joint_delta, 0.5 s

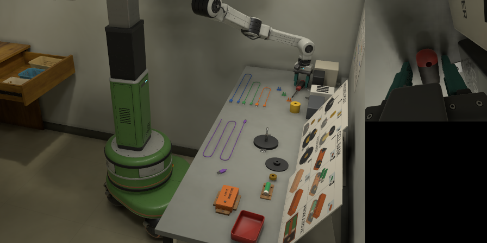R joints -63 61 81 38 -65 -72 -54, 810 363 17, 0 0 -100, 97 -24 0, 53. Torso joints 532. Base. Camera 750 -1864 1008, -24 83 -50, 96 27 -1

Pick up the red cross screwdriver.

R501500500499501501500460
